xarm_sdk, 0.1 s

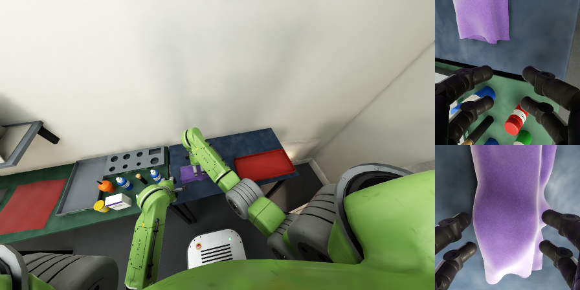R 488 15 60, 0 0 -100, -100 -1 0, 71, tips 18 -44 147, 18 43 147, -18 43 147, -18 -43 147. L 378 156 99, 47 1 -88, -88 0 -47, 29, tips 18 22 147, 18 -23 146, -18 -23 147, -18 22 147. Base. Head -11 54. Camera 104 -13 785, 57 -12 -81, -20 -98 0
right.set_servo_cartesian([487.7, 14.9, 60.0, 179.8, -0.2, -89.3])
right.set_gripper_position(480)
right.move_thumb(18.2, -44.1, 146.6)
right.move_index(18.4, 43.2, 147.2)
right.move_middle(-18.4, 43.2, 147.2)
right.move_ring(-18.4, -42.9, 146.7)
left.set_servo_cartesian([378.4, 156.1, 98.6, -151.8, 0.3, -89.9])
left.set_gripper_position(195)
left.move_thumb(18.4, 22.2, 146.8)
left.move_index(18.4, -22.7, 146.2)
left.move_middle(-18.4, -22.7, 146.8)
left.move_ring(-18.4, 22.3, 146.5)
base.move(0.0, 0.0, 0.0)
head.move(-11.4, 54.5)

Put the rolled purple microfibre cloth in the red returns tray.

right.set_servo_cartesian([488.0, 16.8, 40.3, 180.0, 0.0, -89.4])
right.set_gripper_position(673)
right.move_thumb(18.2, -59.1, 146.6)
right.move_index(18.4, 59.1, 146.2)
right.move_middle(-18.4, 59.2, 146.2)
right.move_ring(-18.4, -58.9, 146.7)
left.set_servo_cartesian([378.4, 155.9, 98.5, -151.8, 0.3, -89.9])
left.move_thumb(18.4, 22.3, 147.1)
left.move_index(18.4, -22.8, 146.1)
left.move_middle(-18.4, -22.6, 146.8)
left.move_ring(-18.4, 22.7, 146.5)
base.move(-0.1, 0.0, 0.0)
